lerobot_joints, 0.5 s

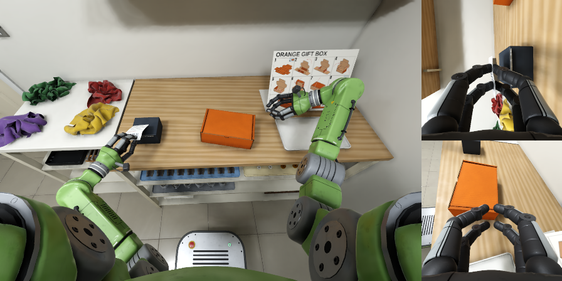R joints 28 26 35 51 113 -144 54, 615 -264 1044, 25 75 -62, 97 -16 20, 6, tips 18 -11 146, 18 11 146, -18 11 147, -18 -11 147. L joints 51 -33 41 97 101 -89 -45, 486 321 1017, 92 -34 -17, -16 6 -98, 0, tips 18 5 145, 18 -5 145, -18 -1 144, -18 8 146. Torso joints 732. Base. Head 0 56. Camera 103 -1 1567, 56 0 -83, 0 -100 0
{"right_j1.pos": 28.3, "right_j2.pos": 26.3, "right_j3.pos": 34.8, "right_j4.pos": 51.2, "right_j5.pos": 113.1, "right_j6.pos": -144.0, "right_j7.pos": 54.5, "right_grip.pos": 5, "right_thumb_x.pos": 18.3, "right_thumb_y.pos": -11.4, "right_thumb_z.pos": 146.3, "right_index_x.pos": 18.4, "right_index_y.pos": 11.0, "right_index_z.pos": 146.5, "right_middle_x.pos": -18.4, "right_middle_y.pos": 10.9, "right_middle_z.pos": 146.8, "right_ring_x.pos": -18.4, "right_ring_y.pos": -11.4, "right_ring_z.pos": 146.7, "left_j1.pos": 50.7, "left_j2.pos": -33.1, "left_j3.pos": 41.5, "left_j4.pos": 96.7, "left_j5.pos": 101.2, "left_j6.pos": -89.0, "left_j7.pos": -44.8, "left_grip.pos": 0, "left_thumb_x.pos": 18.1, "left_thumb_y.pos": 4.6, "left_thumb_z.pos": 145.3, "left_index_x.pos": 18.4, "left_index_y.pos": -4.7, "left_index_z.pos": 144.8, "left_middle_x.pos": -18.4, "left_middle_y.pos": -0.8, "left_middle_z.pos": 144.3, "left_ring_x.pos": -18.4, "left_ring_y.pos": 8.3, "left_ring_z.pos": 145.9, "t1.pos": 731.9, "forward.pos": 0.0, "left.pos": 0.0, "turn_left.pos": 0.0, "pan.pos": 0.0, "tilt.pos": 56.0}

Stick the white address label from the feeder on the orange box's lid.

{"right_j1.pos": 28.3, "right_j2.pos": 26.2, "right_j3.pos": 34.9, "right_j4.pos": 51.2, "right_j5.pos": 113.1, "right_j6.pos": -144.0, "right_j7.pos": 54.5, "right_grip.pos": 5, "right_thumb_x.pos": 18.3, "right_thumb_y.pos": -11.3, "right_thumb_z.pos": 146.3, "right_index_x.pos": 18.4, "right_index_y.pos": 10.9, "right_index_z.pos": 146.6, "right_middle_x.pos": -18.4, "right_middle_y.pos": 11.2, "right_middle_z.pos": 146.9, "right_ring_x.pos": -18.4, "right_ring_y.pos": -11.5, "right_ring_z.pos": 146.2, "left_j1.pos": 50.1, "left_j2.pos": -33.3, "left_j3.pos": 43.5, "left_j4.pos": 98.3, "left_j5.pos": 100.6, "left_j6.pos": -89.7, "left_j7.pos": -41.0, "left_grip.pos": 0, "left_thumb_x.pos": 18.2, "left_thumb_y.pos": -27.1, "left_thumb_z.pos": 121.5, "left_index_x.pos": 18.4, "left_index_y.pos": 35.5, "left_index_z.pos": 110.9, "left_middle_x.pos": -18.4, "left_middle_y.pos": 36.3, "left_middle_z.pos": 113.0, "left_ring_x.pos": -18.4, "left_ring_y.pos": -35.7, "left_ring_z.pos": 109.9, "t1.pos": 731.9, "forward.pos": 0.1, "left.pos": 0.0, "turn_left.pos": 0.0, "pan.pos": -0.2, "tilt.pos": 56.0}
